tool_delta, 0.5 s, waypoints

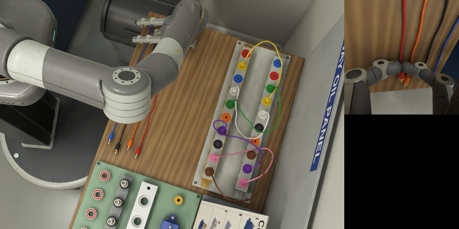R 0 1408 582, -19 97 13, -96 -21 20, 0, tips 0 -12 159, 30 125 157, 0 8 161, -30 125 156. Base. Camera 1408, 0 97 23, 100 0 0

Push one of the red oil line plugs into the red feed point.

R498504482500500500501t500510494i500490508m500484490r500491508 B500500500
